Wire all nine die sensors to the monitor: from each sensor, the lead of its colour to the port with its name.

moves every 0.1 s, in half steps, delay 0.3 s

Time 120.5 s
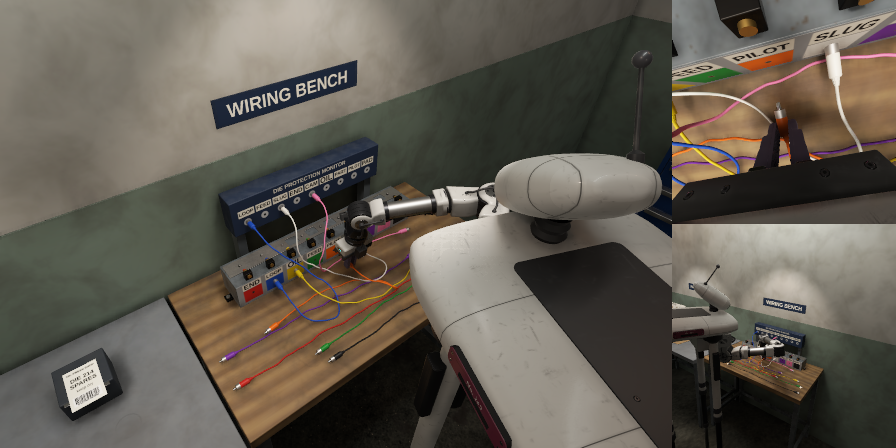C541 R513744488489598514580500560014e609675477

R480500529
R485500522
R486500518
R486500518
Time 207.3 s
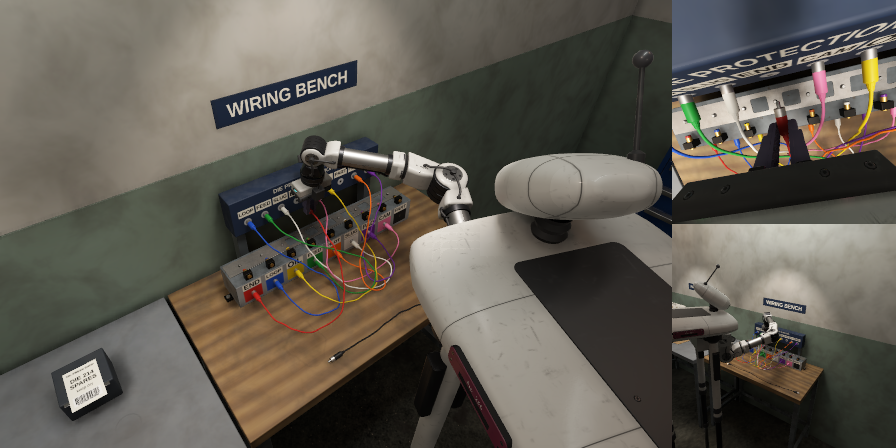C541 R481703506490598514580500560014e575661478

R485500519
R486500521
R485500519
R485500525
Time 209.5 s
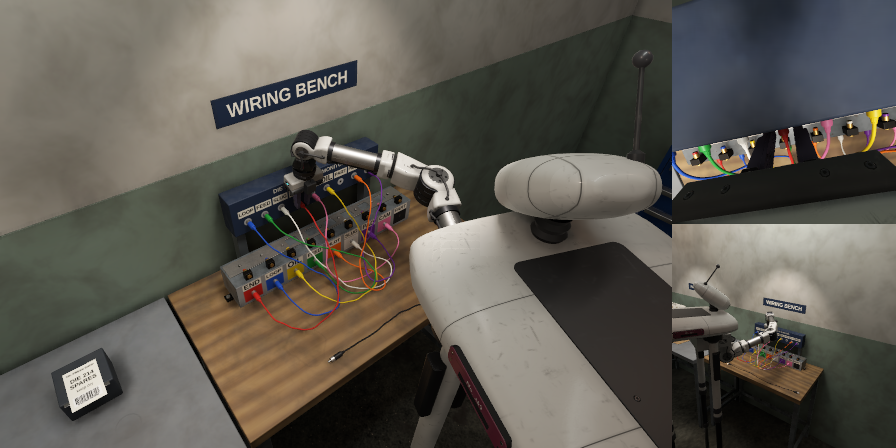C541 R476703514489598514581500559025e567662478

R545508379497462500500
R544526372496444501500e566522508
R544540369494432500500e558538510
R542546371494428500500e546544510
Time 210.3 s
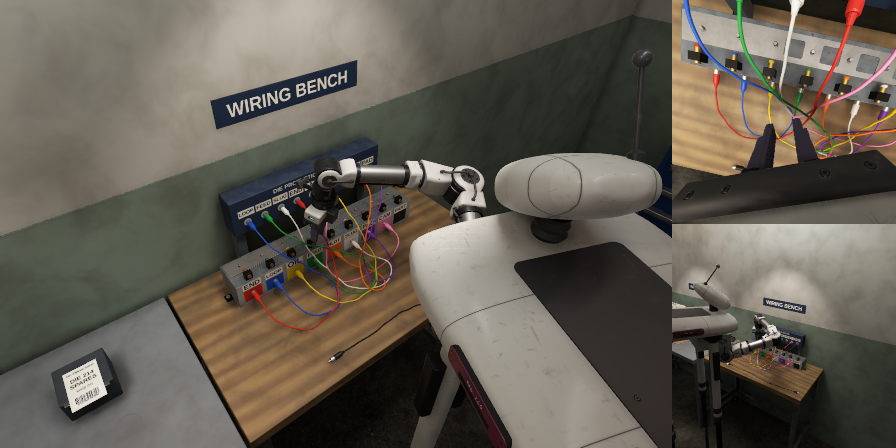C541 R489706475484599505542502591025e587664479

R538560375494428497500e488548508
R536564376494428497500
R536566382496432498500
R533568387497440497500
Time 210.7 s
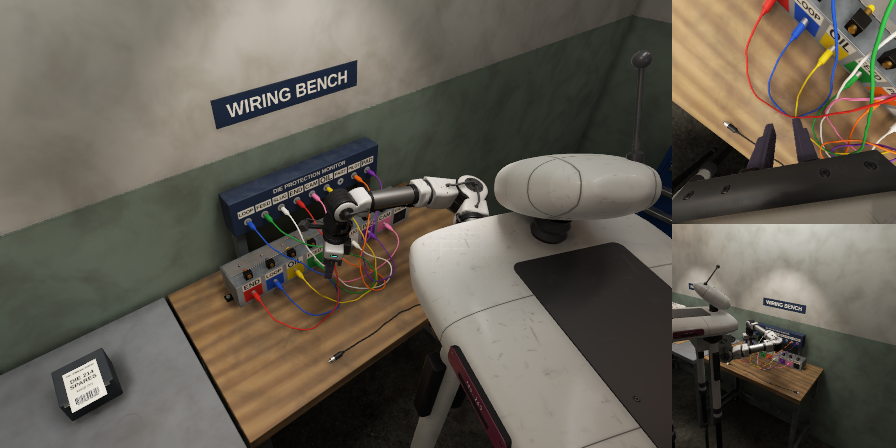C541 R497717449485599496494503600025e590673481

R528568405497460497500
R518564427499480499500
R511546458
R504526480499498501500
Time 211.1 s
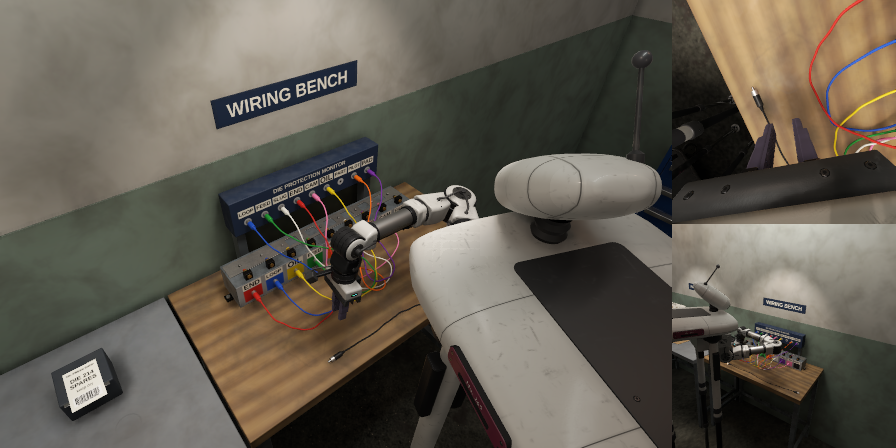C541 R504731424491599488448506585025e584682482

R500512494
hold
hold
hold
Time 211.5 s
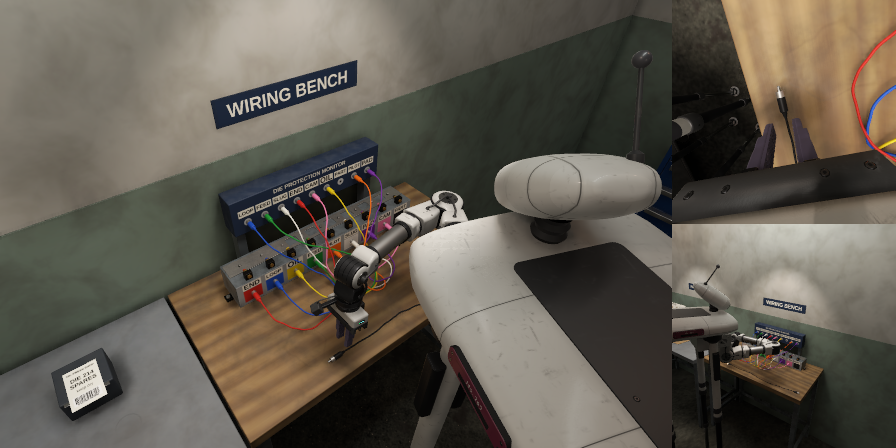C541 R507741414493599487441507580025e579686482

R492522494504500504500
R484542488507500510500
R482550486505500512500
R486542491
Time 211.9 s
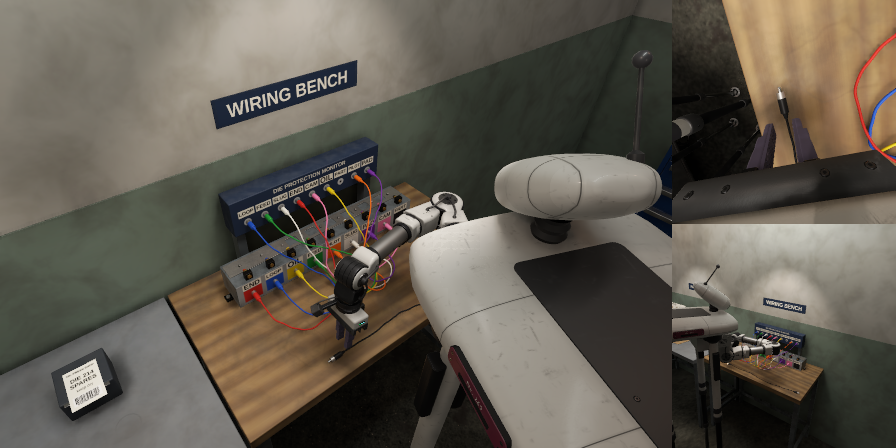C541 R507742414492599486441506580025e579686482

R492530494e494526500
R496520498e496518498
R499512499
R499508499501500501476
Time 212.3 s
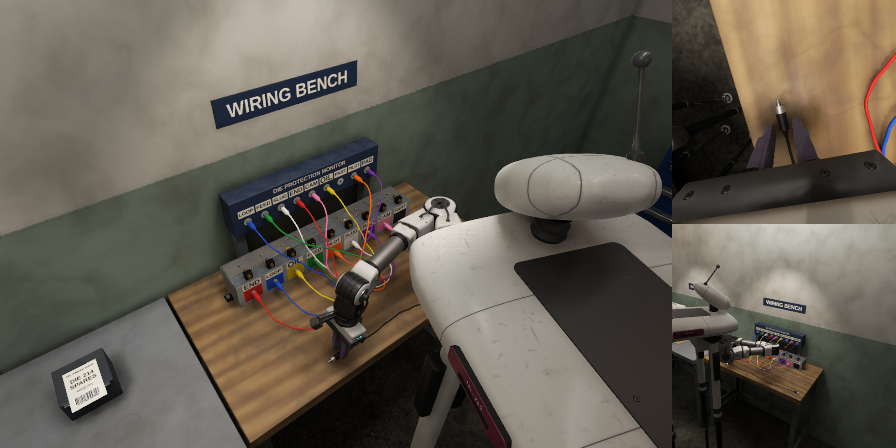C541 R503752412486598489440501580025e575690482

hold
R500502500
hold
hold
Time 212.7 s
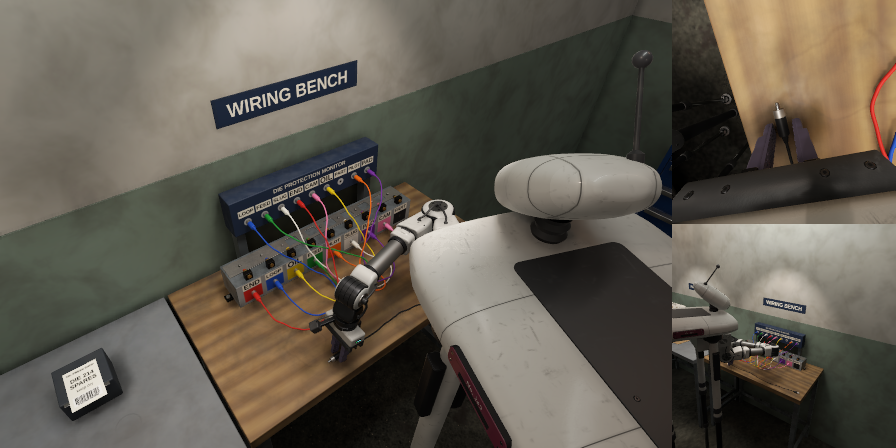C541 R503754411486598490441500580025e575693482

hold
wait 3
R501480504
R502456511500502500500
R501424534500510500500
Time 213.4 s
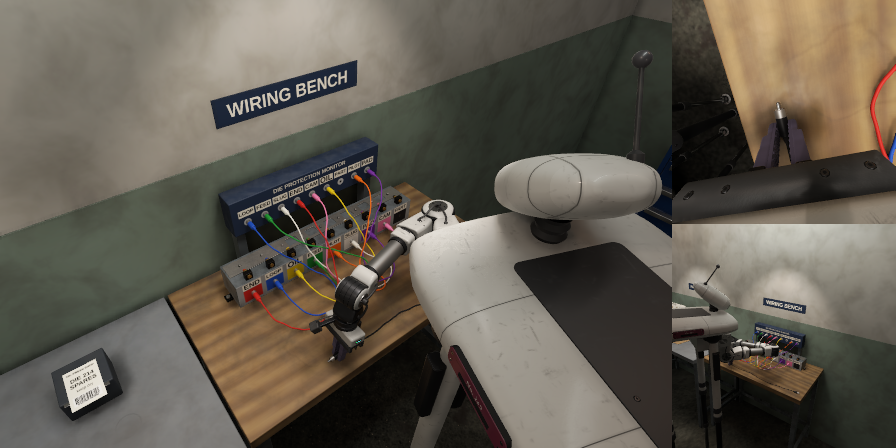C541 R503754411486598490441500580014e575693482

R497404559500520500500
R492404590500538500500
R490416611500552500500
R495432626500560497500e567468494
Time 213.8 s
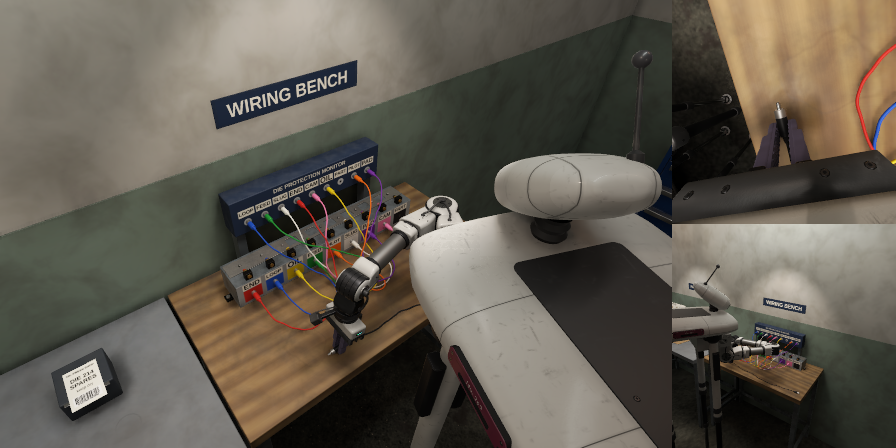C541 R503746414485598490443500582014e578688482

R503442632501560499500e567476491
R514448635500560500500
R523450636500560500500
R530454635501562499500
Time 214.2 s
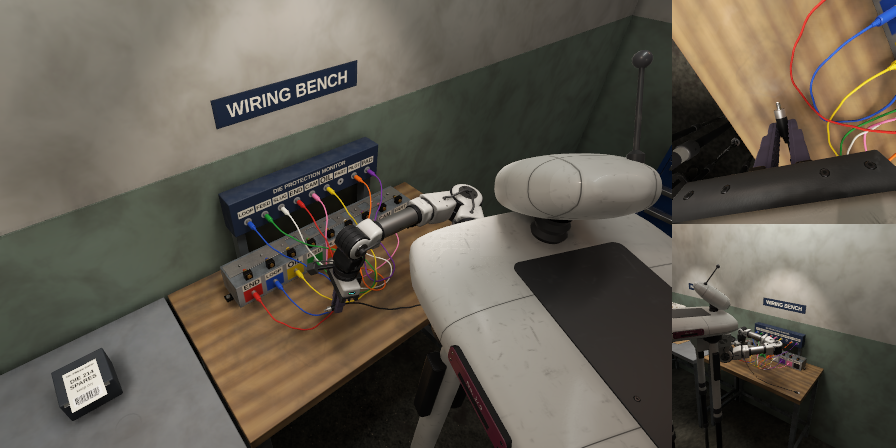C541 R502728436483598495472500596014e591679481

R534458633501562499500
R538460632503560500500
R541460635503560500500
R541462635501560499500
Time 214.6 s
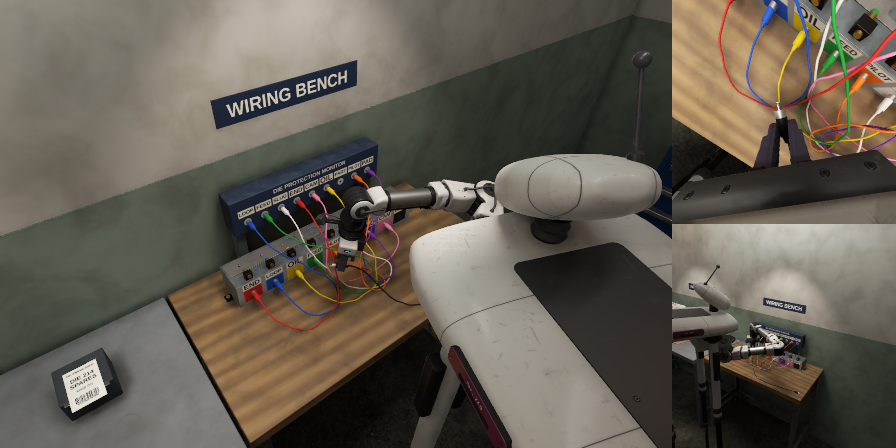C541 R507717464483599502516501599014e604674478

R537464634500560500500e506482495
R531468636501554499500
R524472637501546499500
R510482625503528500500
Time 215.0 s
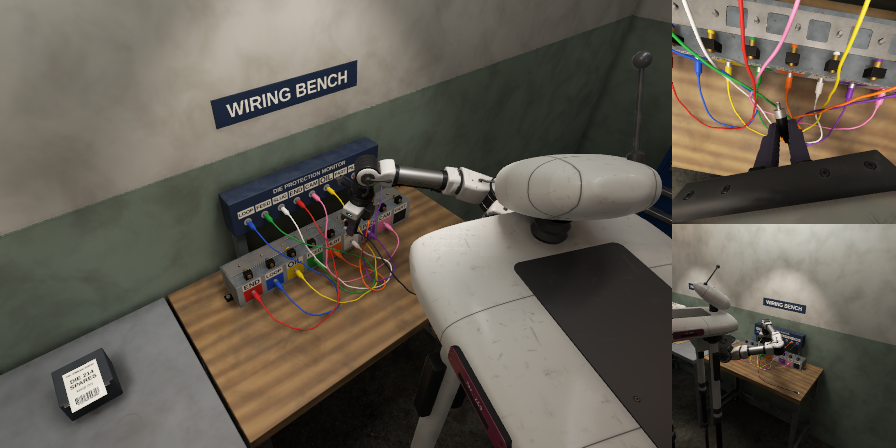C541 R515709491486599509556500583014e612668475

R499492603503514500500
R491500567
R488504535
R489504512
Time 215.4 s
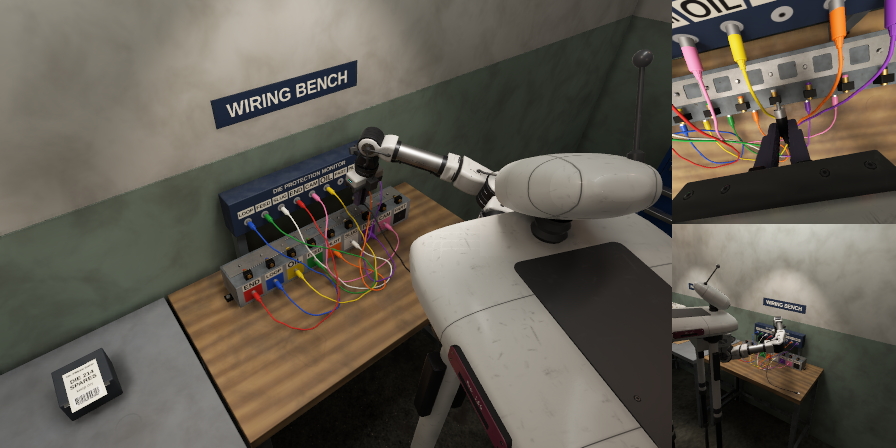C541 R521703519489599513579501561014e608665476

hold
hold
R499500499
hold
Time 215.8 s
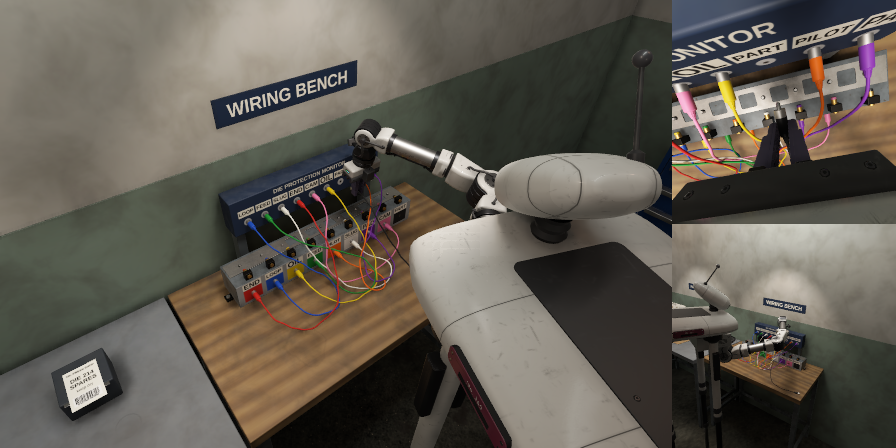C541 R520703528490598514581500559014e602665477

hold
R499500499
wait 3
R486504515
R476506530501500501500
R470506535
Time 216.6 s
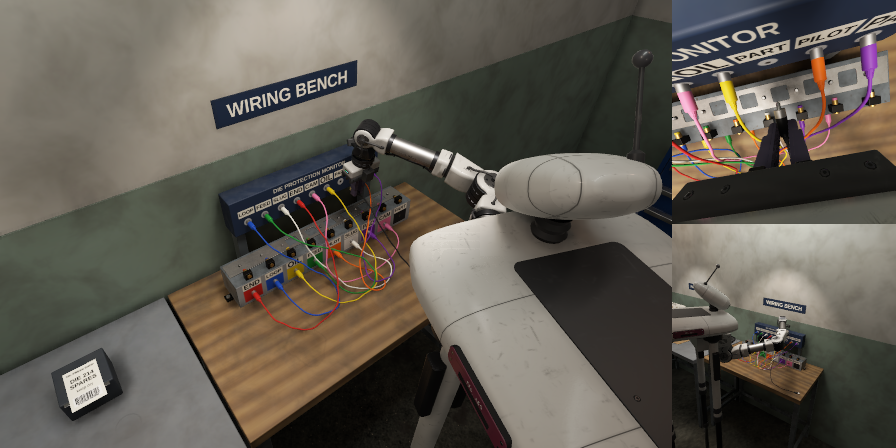C541 R519703528490598514580500559014e602665477

R474504534
R479500527
R482500522
R485500519
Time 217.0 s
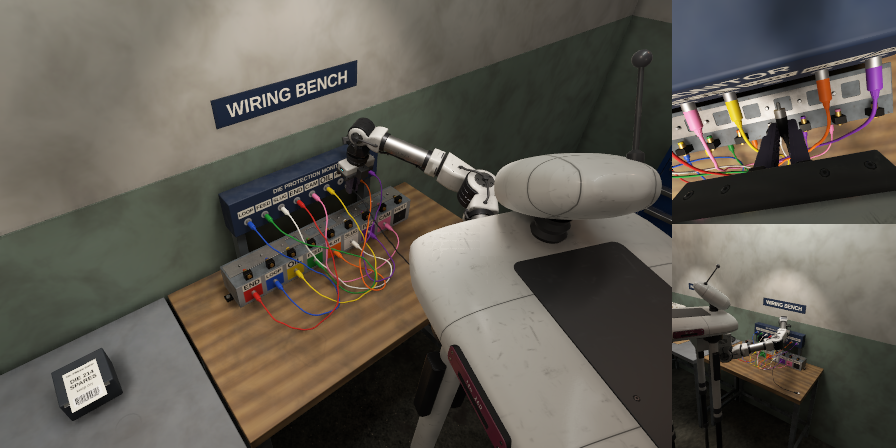C541 R515704533489598514580500559014e597666478

R486500521
R483500520
R482500522
R483500520
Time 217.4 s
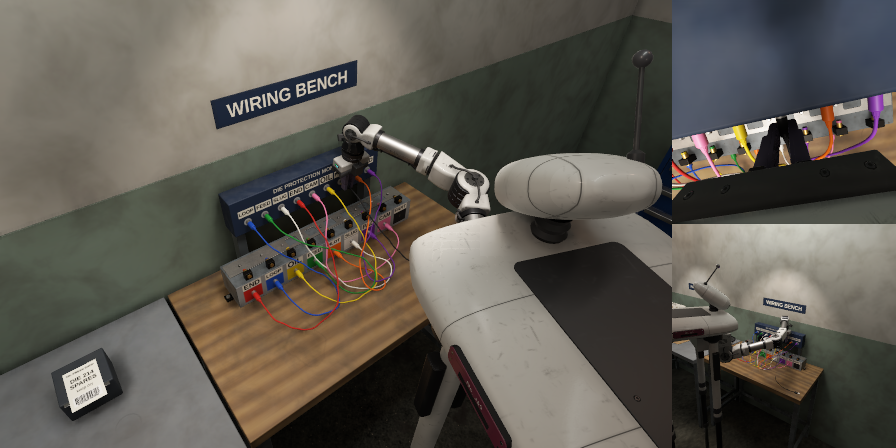C541 R511704538489598514581500559014e590666479

hold
R492500510
R500500500
R500500497
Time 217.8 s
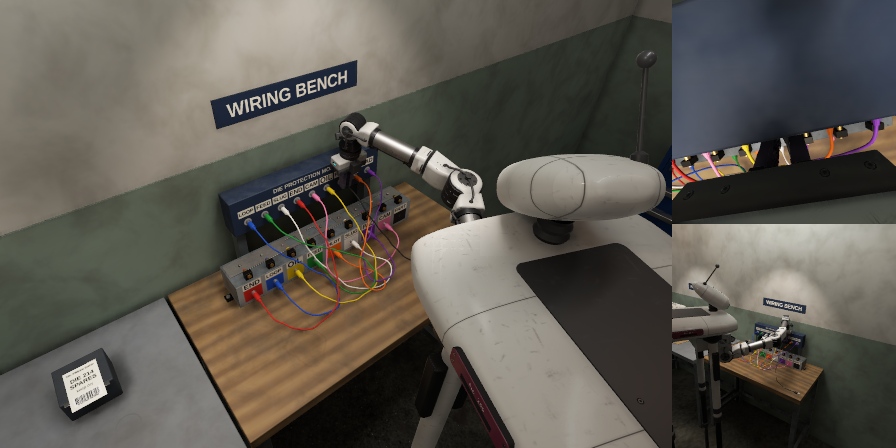C541 R510704540491599512580500559014e586666480

hold
hold
R499498499501500501511
hold
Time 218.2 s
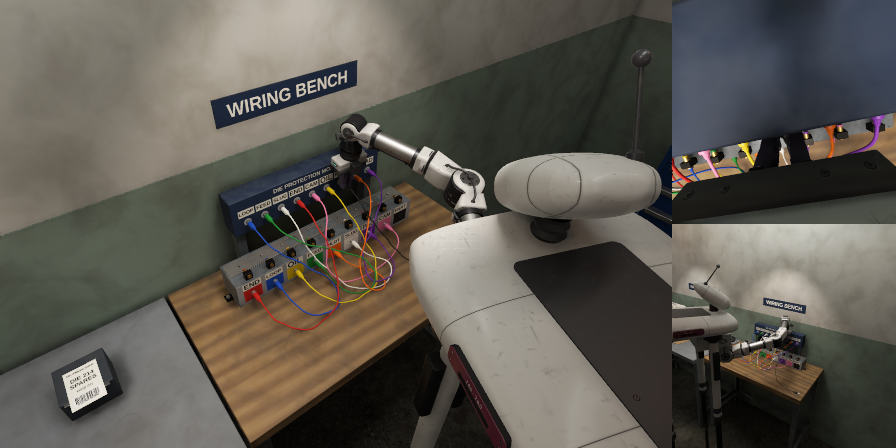C541 R510704540490598515581500559014e588666480

R499498499
hold
hold
hold
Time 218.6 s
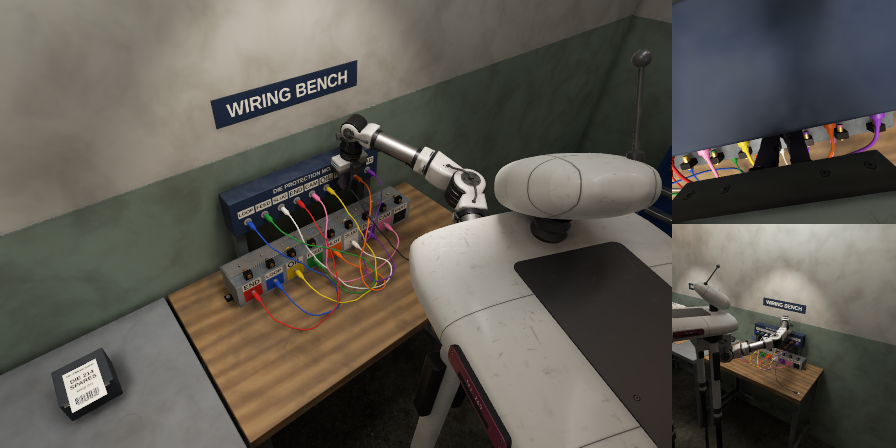C541 R510704540489598515581500559014e588666480

R503498500
R509486495
R522472486
R555466475500504500500
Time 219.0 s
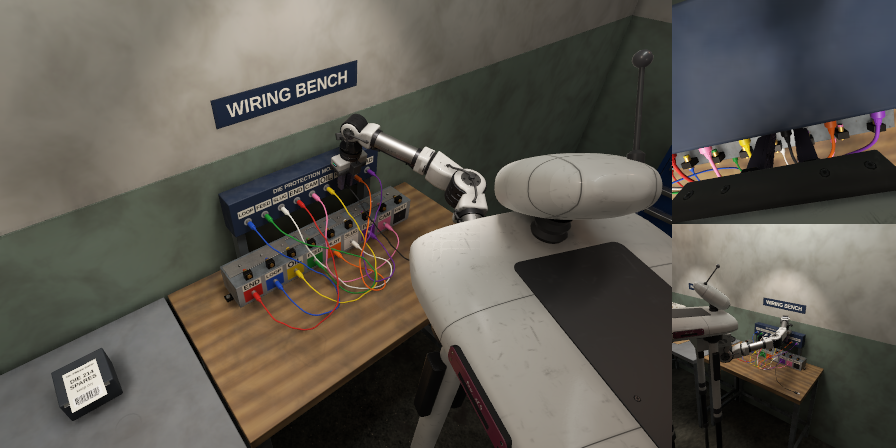C541 R510704539489598515581500559025e588666480

R590470465500510500500
R615490461500524500500
R627510461497538500500e617508465
R629528464497548500500
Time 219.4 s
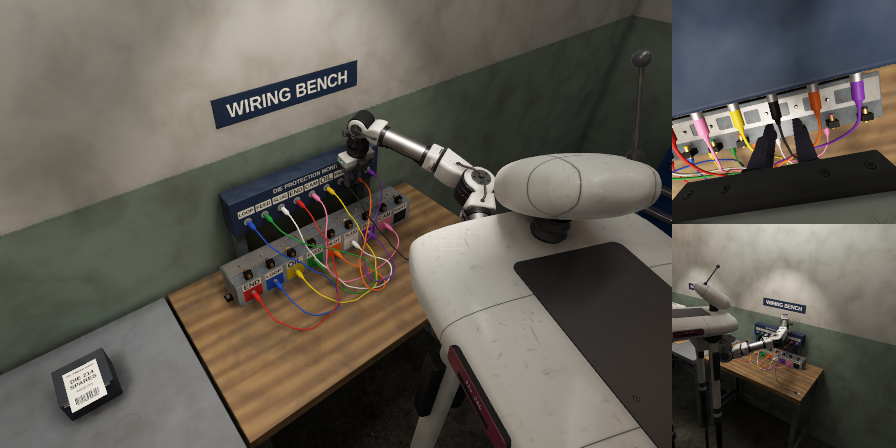C541 R518699536489598516582500558025e594664478

R629538470497552500500
R628542468499554499500
R628544468499554499500
R626544467499554499500
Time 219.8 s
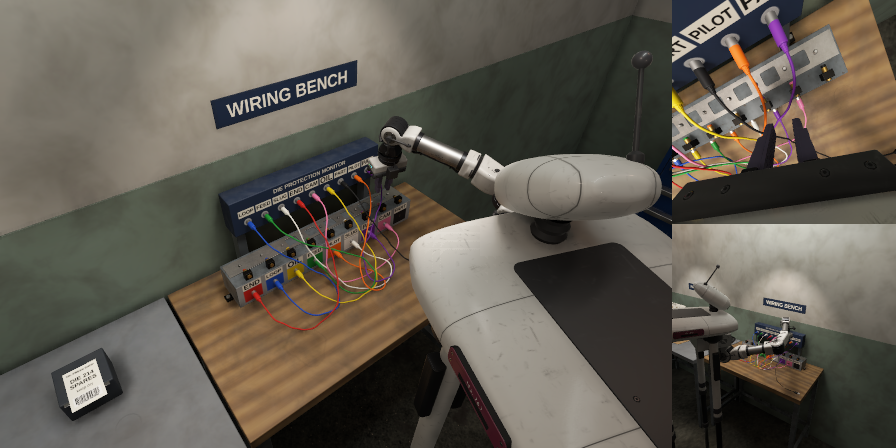C541 R546702527494598518596500529025e623665469

R626544467497554500500
R625542466497554500500
R624542464500554500500e572524427
R621544464500552500500
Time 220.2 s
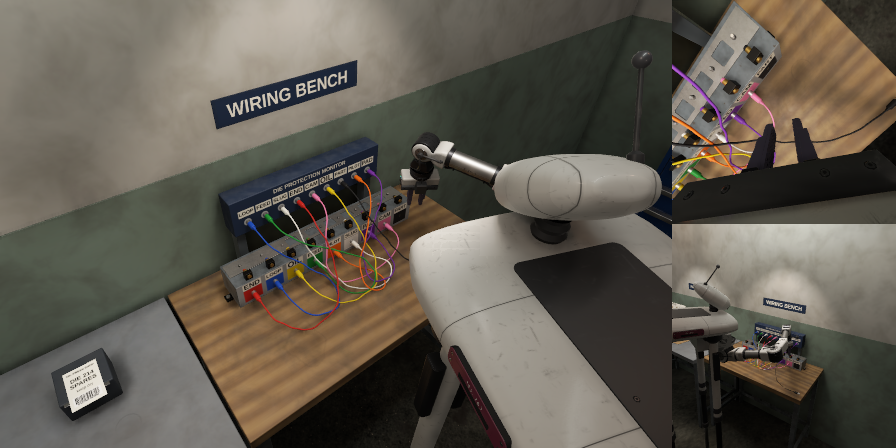C541 R569710521501598519600500495025e638667459

R622544465499552499500
R622546465497552500500
R621548464497552500500
R617556465500546500500
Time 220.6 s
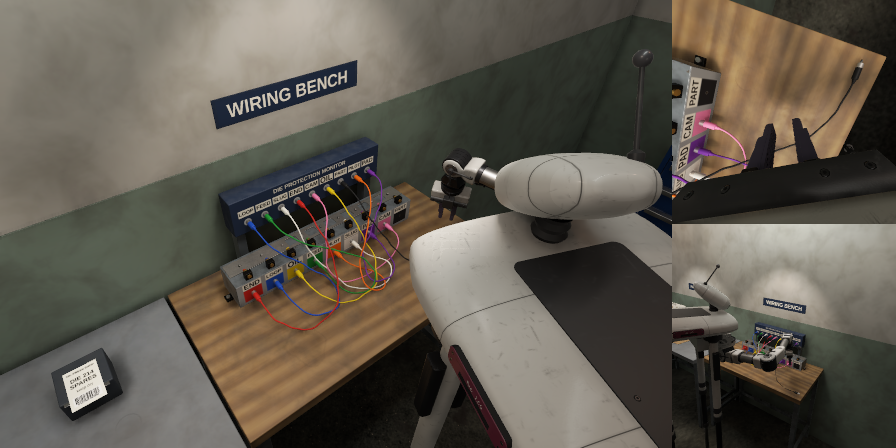C541 R595719514507598517591501458025e654671444

R611562470500538500500
R589564479500524500500
R564560488500512500500
R534544493
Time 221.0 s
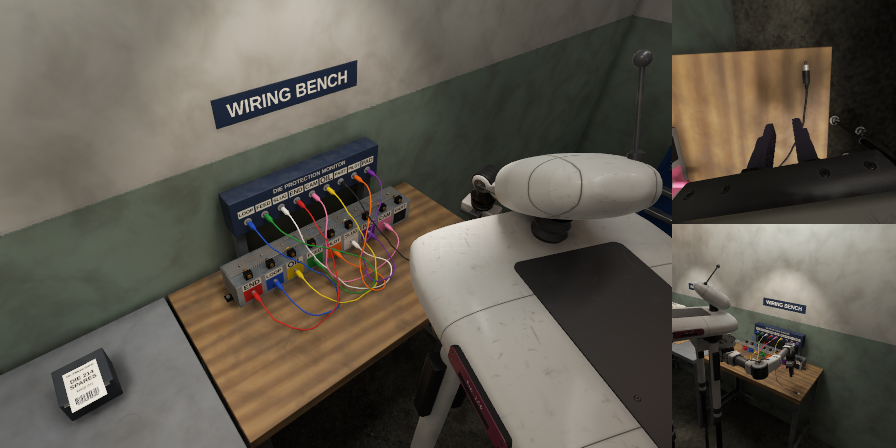C541 R620730507512598513571500430025e663676427

R514526498
R503510500
hold
hold
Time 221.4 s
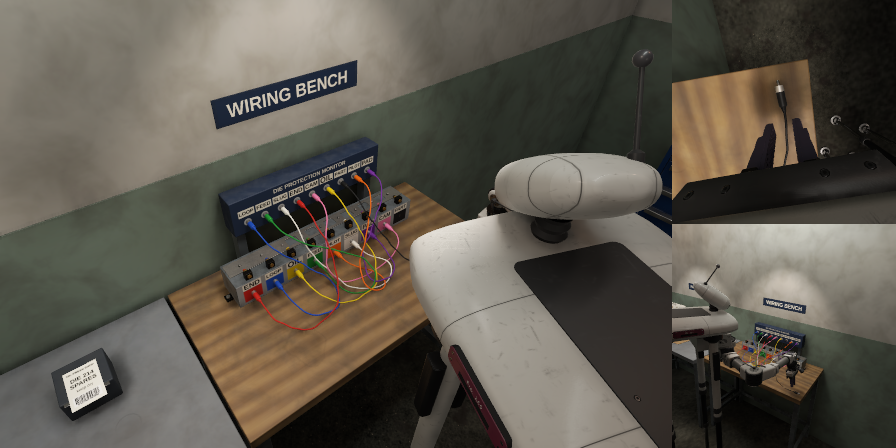C541 R632741504513599512565501424025e667682418

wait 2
R514514512499502499500
R526532523500504497500
R527548524501504499500
R520552517
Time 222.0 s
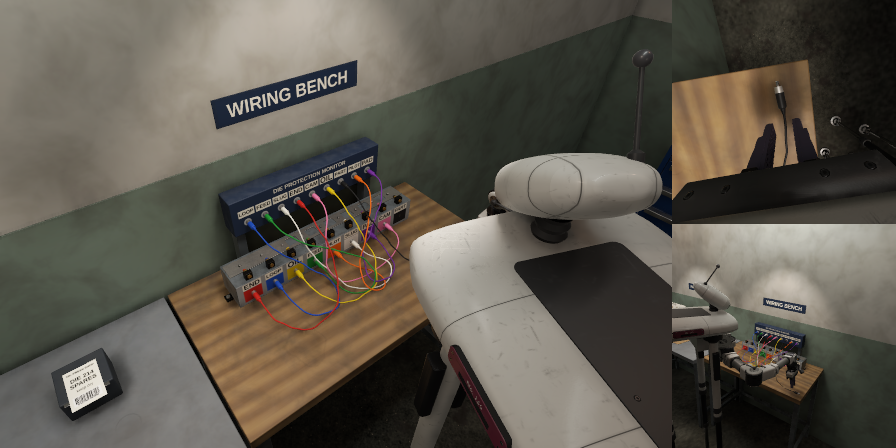C541 R632742504513598512565500424025e667682418

R512540511
R505524506
R501510501
hold
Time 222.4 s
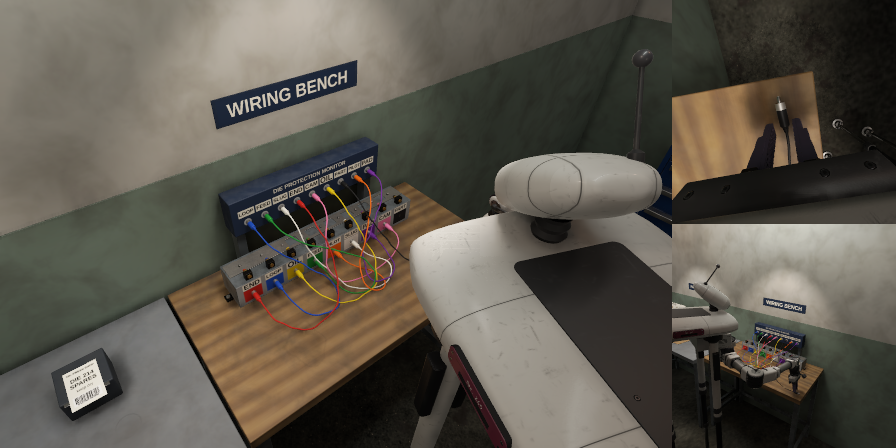C541 R637750508514598511564500423025e667686420

hold
R500500500500500500476
hold
R500502500
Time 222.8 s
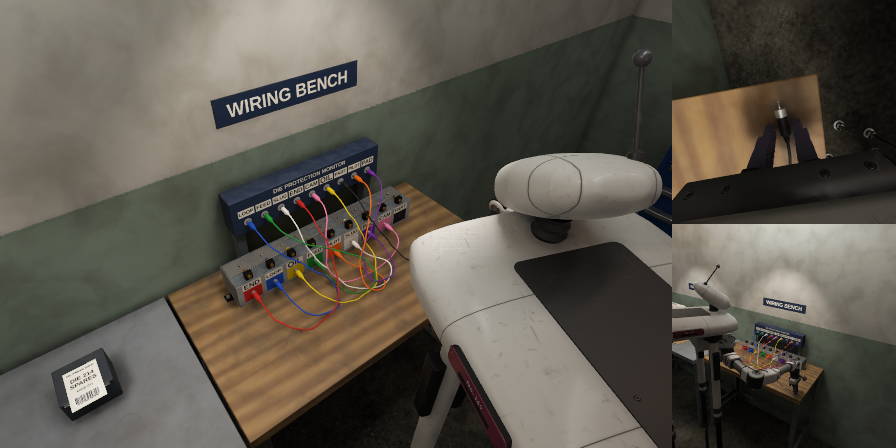C541 R637753509514598512564500423025e667688420

hold
hold
hold
hold
hold
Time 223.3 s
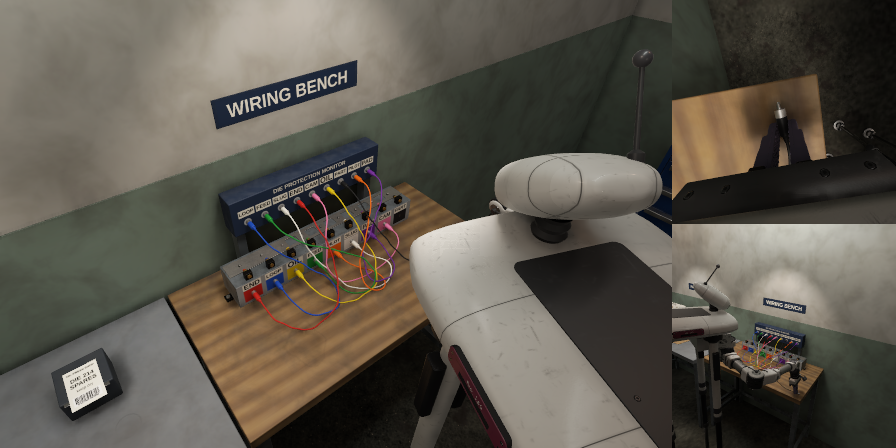C541 R637753509514598512564500423014e667688420

R496482498
R486458496500498500500
R461434492500480500500
R434426487500460500500e497468506
R413438487500442500500e497478508
R403458488499434501500
R397476490499430501500
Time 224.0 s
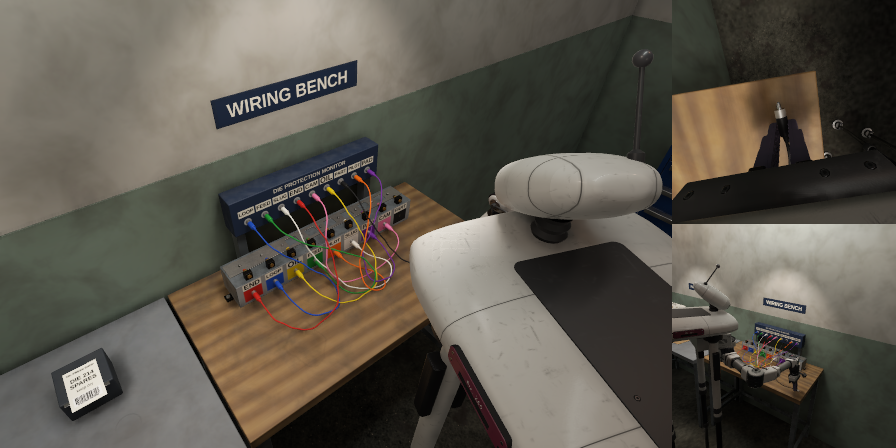C541 R634746508514598512567500426014e667684420

R396488492499428501500
R395494503500428500500
R397500517500428500500
R403510536499428501500
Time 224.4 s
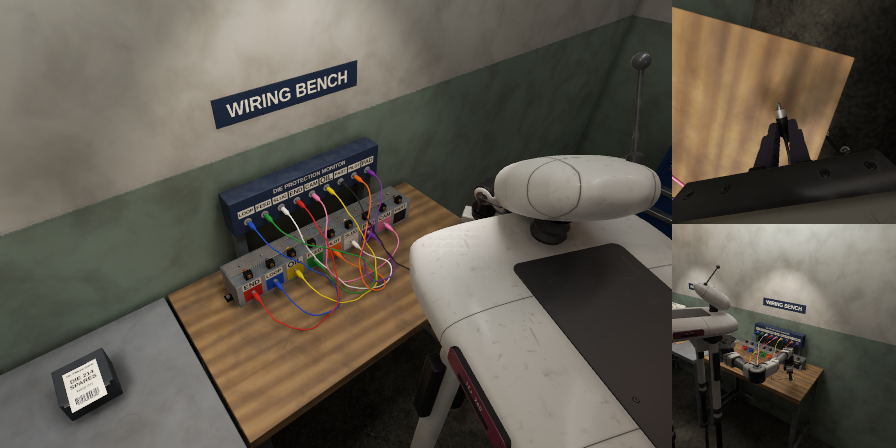C541 R615736506507598517593500463014e665680424

R414518554499428501500
R424524571501428501500
R432526580501432501500
R439528582501452501500
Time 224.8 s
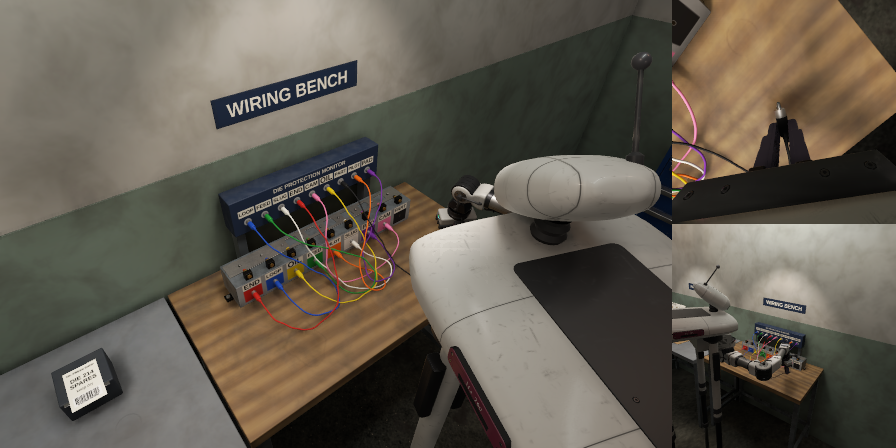C541 R593736509498599517599500514014e659681436

R445528576500474500500
R460520555501490499500
R479510530
hold
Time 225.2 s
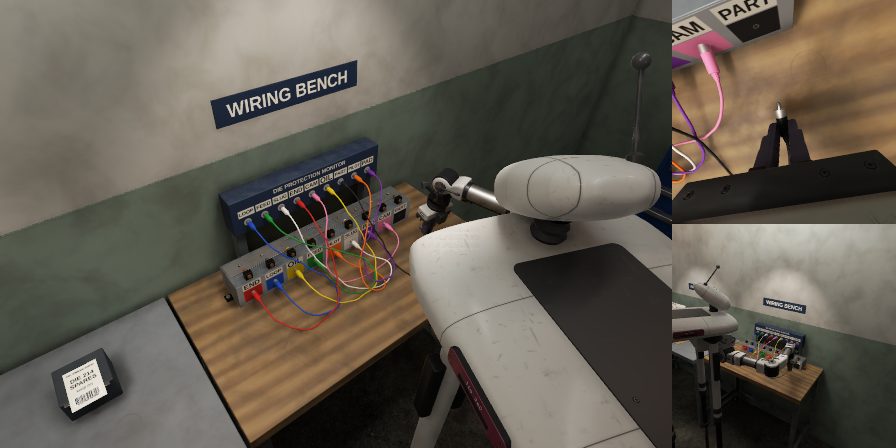C541 R579741524490599514583501556014e648685452

R500500503
hold
hold
hold
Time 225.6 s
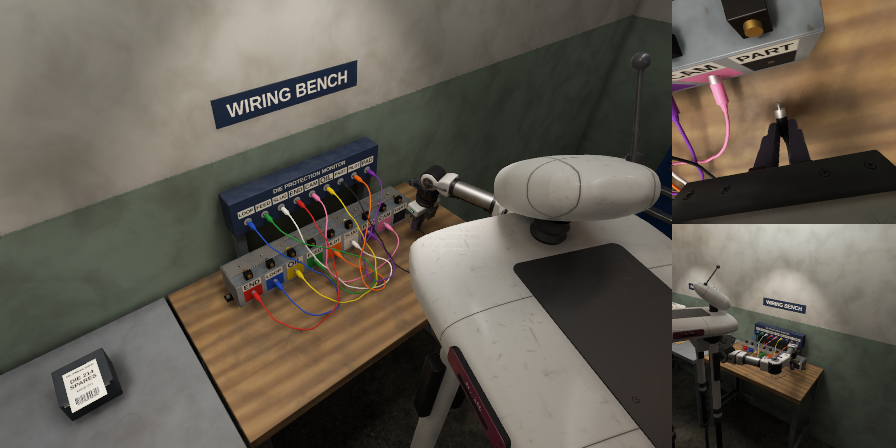C541 R573744532490599514580500560014e641686459

hold
R503500500
hold
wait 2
R491504517
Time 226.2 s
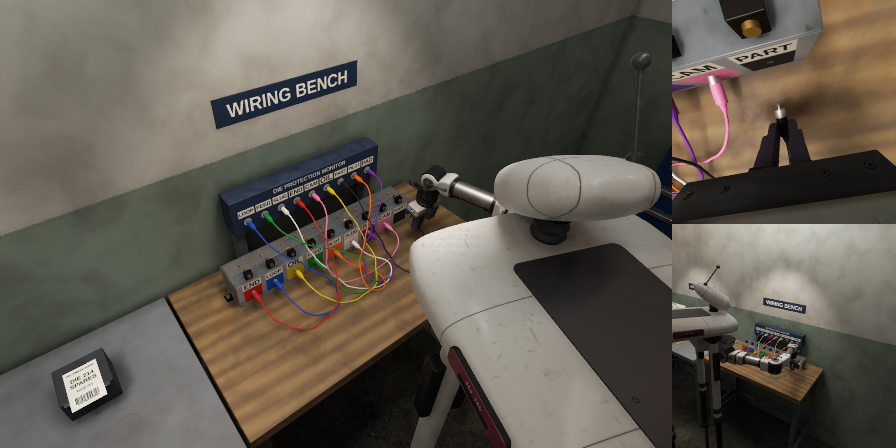C541 R573744532490599514580500560014e641686459

R480506534
R474508540
R475504536
R482502527
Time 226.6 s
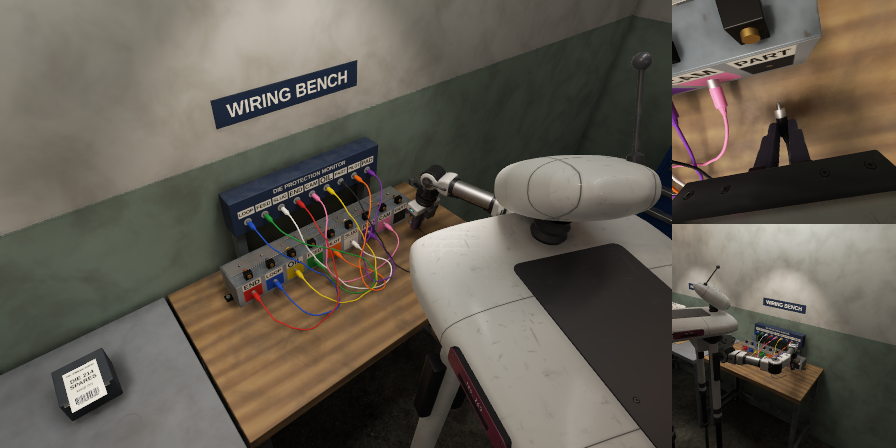C541 R572745534490599514580500560014e641687460

R485500522
R488500519
R485500519
R485500522
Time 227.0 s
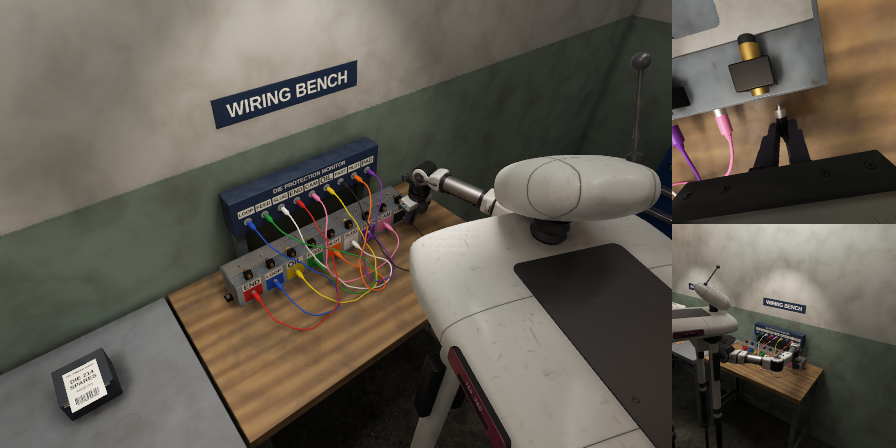C541 R568746541490599514580500560014e634687465

R480500529
R479500530506500503500
R490502519
R500500508
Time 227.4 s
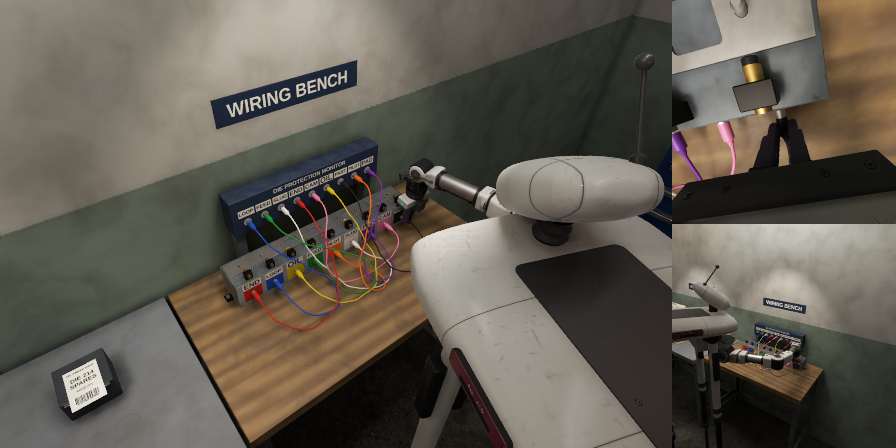C541 R566745543491599511580501560014e630687468

R504502502
R504500499
R504500499
hold
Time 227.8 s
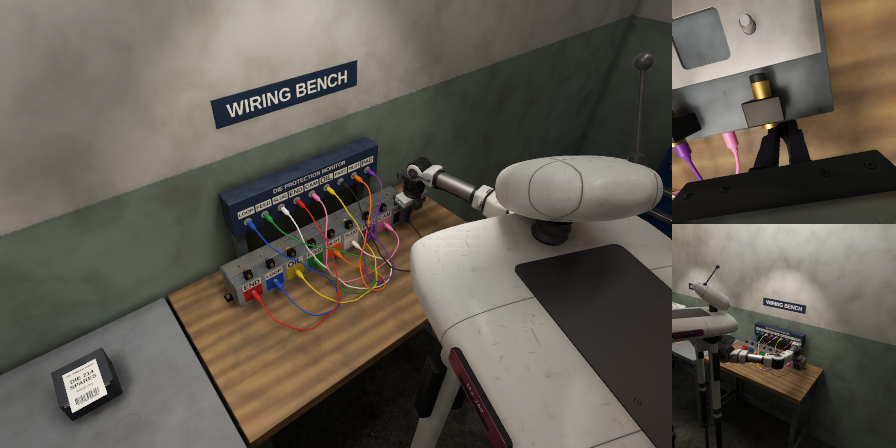C541 R565745545490599512580500560014e628687469

hold
R503500500500500500511
hold
hold
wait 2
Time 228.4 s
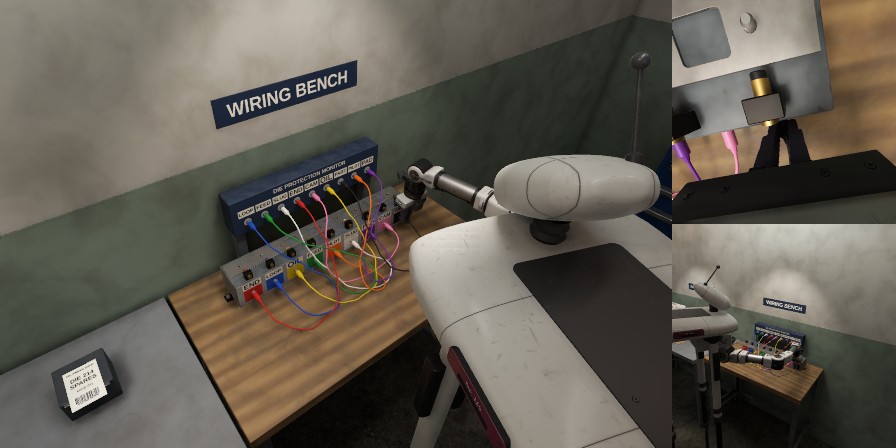C541 R565746545489599514580500560014e629687468

hold
R504492496
R508478490
R518456475
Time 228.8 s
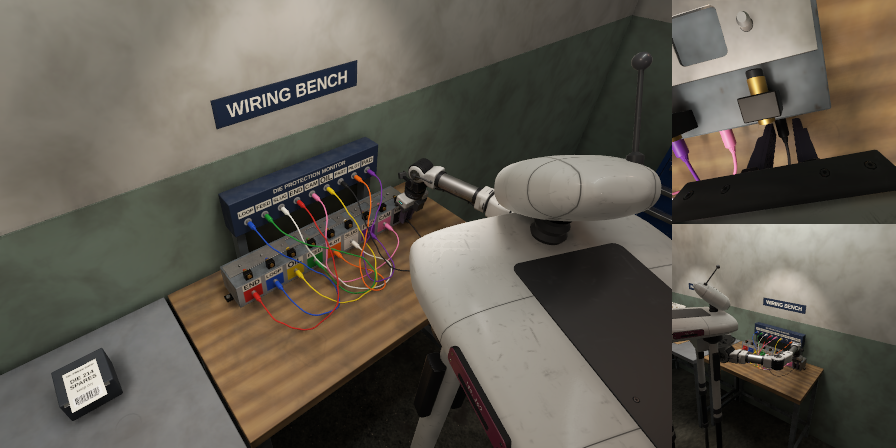C541 R565746545490599514580500560025e630687468

R532434458e543474470
R547420439500500500503
R558422424
R564432416500500500540
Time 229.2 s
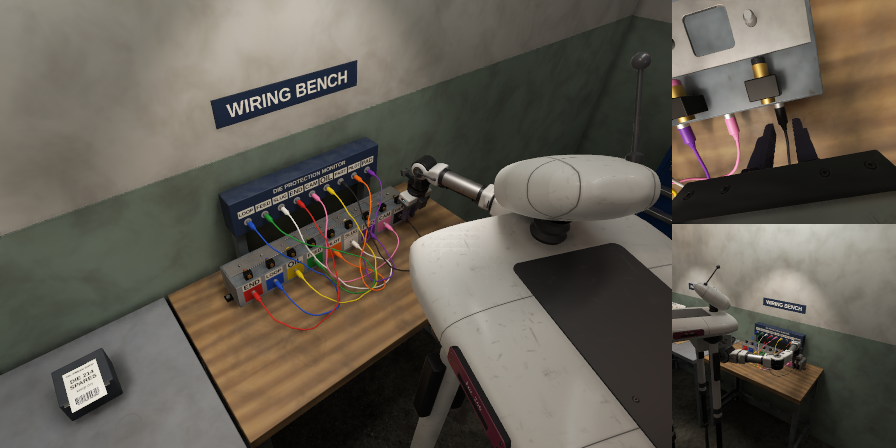C541 R568739541490599514580500560025e632685466

R567440410499500499540
R561448415497500500540
R552458429497500500540
R537470451499500501540
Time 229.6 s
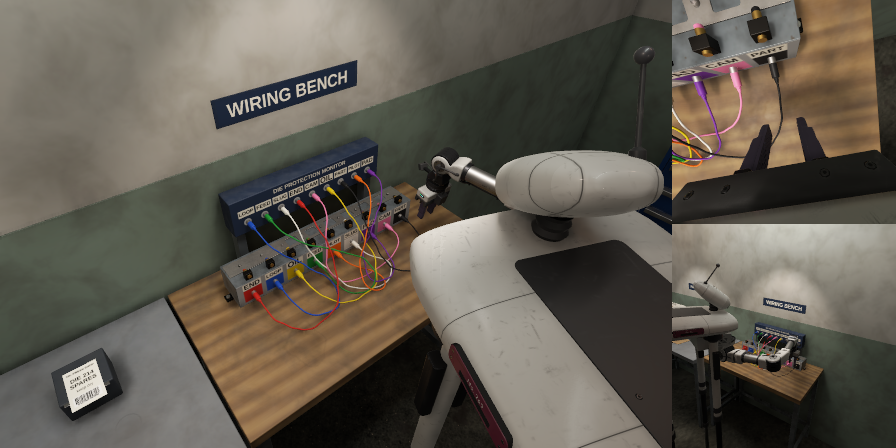C541 R579724525490598515580499560043e646678454

R523484471500500500540
R511492488499500499527
hold
R500500500
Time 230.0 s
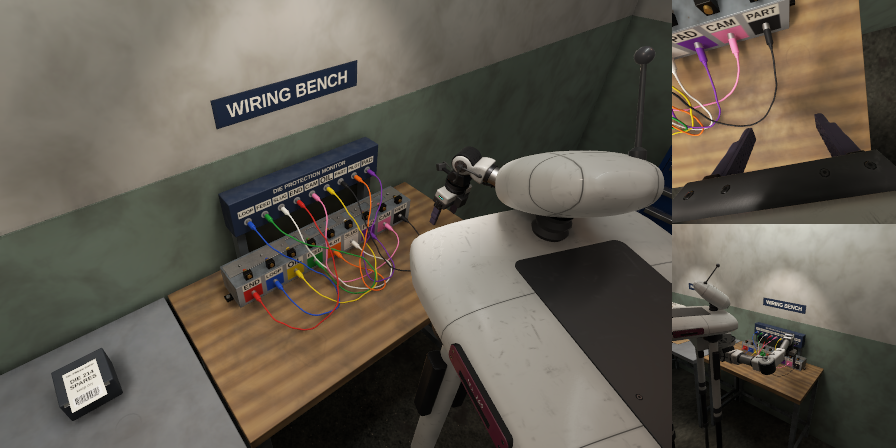C541 R589716512489598514580500560090e656674441

hold
hold
hold
hold
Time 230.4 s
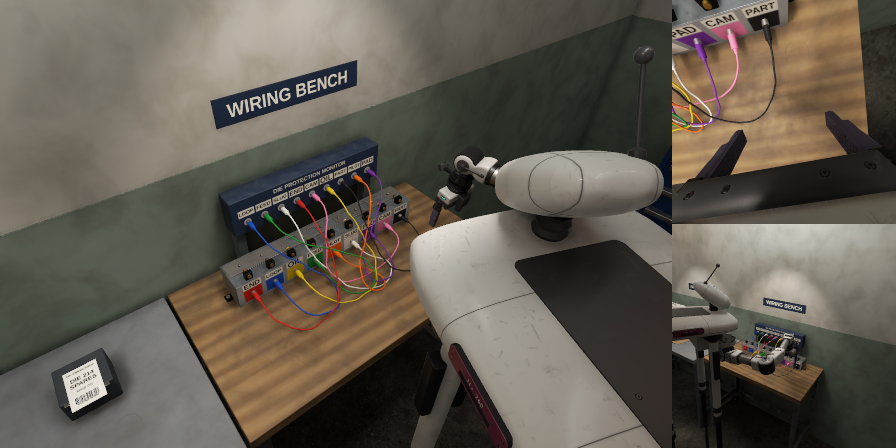C541 R590715511490599514580500560110e657673439

hold
hold
hold
hold
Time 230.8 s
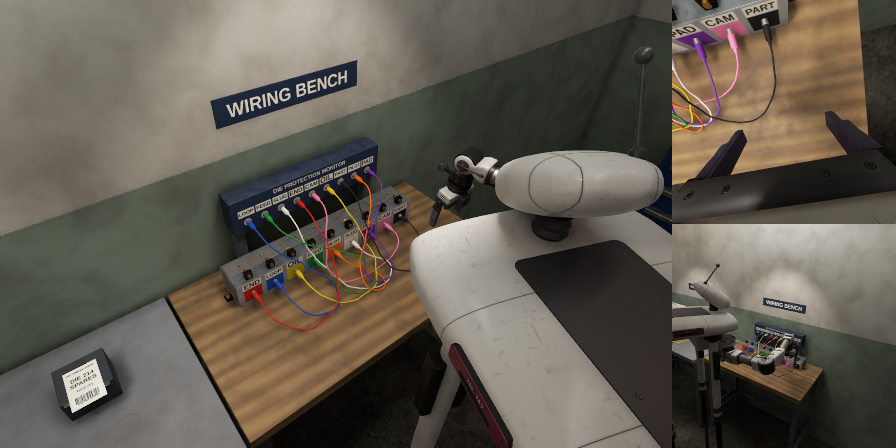C541 R590715511490599514580500560110e657673439

hold
hold
hold
hold
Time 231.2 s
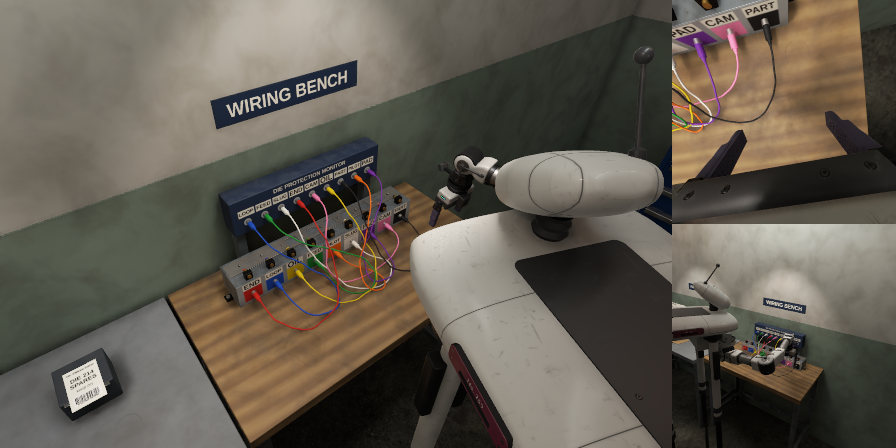C541 R590715511490599514580500560110e657673439

done
